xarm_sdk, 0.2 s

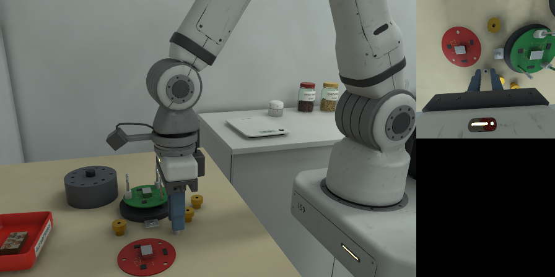R 452 19 30, 0 0 -100, -2 -100 0, 21. Base. Camera 552 519 343, -28 -90 -32, -96 29 1
arm.set_servo_cartesian([452.2, 19.4, 29.8, 179.9, -0.2, -1.1])
arm.set_gripper_position(164)
base.move(0.0, 0.0, 0.0)

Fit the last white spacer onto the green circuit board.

arm.set_servo_cartesian([453.2, 19.1, 19.6, 180.0, -0.3, -1.1])
base.move(0.1, 0.0, 0.0)
